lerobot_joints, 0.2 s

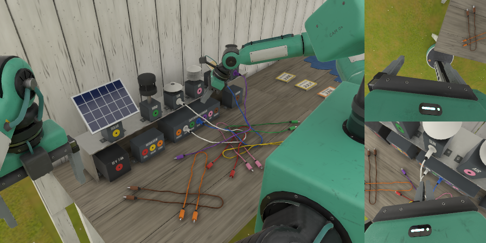R joints 102 61 -113 96 99 -47 -9, 677 -338 211, 39 33 -86, 64 -77 0, 5. L joints 120 74 -85 118 -66 115 -130, 413 389 453, 0 1 -100, 0 -100 -1, 110. Torso joints 725. Base. Camera 18 453 814, 58 -58 -57, -73 -68 -5
{"right_j1.pos": 102.1, "right_j2.pos": 60.5, "right_j3.pos": -112.8, "right_j4.pos": 95.8, "right_j5.pos": 99.1, "right_j6.pos": -46.8, "right_j7.pos": -8.7, "right_grip.pos": 4, "left_j1.pos": 119.7, "left_j2.pos": 74.4, "left_j3.pos": -85.1, "left_j4.pos": 118.4, "left_j5.pos": -65.9, "left_j6.pos": 114.8, "left_j7.pos": -130.3, "left_grip.pos": 100, "t1.pos": 725.2, "forward.pos": 0.0, "left.pos": 0.0, "turn_left.pos": 0.0}

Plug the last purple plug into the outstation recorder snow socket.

{"right_j1.pos": 99.3, "right_j2.pos": 55.4, "right_j3.pos": -111.5, "right_j4.pos": 96.5, "right_j5.pos": 101.3, "right_j6.pos": -45.6, "right_j7.pos": -13.7, "right_grip.pos": 7, "left_j1.pos": 119.5, "left_j2.pos": 74.6, "left_j3.pos": -85.2, "left_j4.pos": 118.6, "left_j5.pos": -66.1, "left_j6.pos": 114.6, "left_j7.pos": -130.4, "left_grip.pos": 100, "t1.pos": 727.4, "forward.pos": 0.0, "left.pos": 0.1, "turn_left.pos": 0.0}
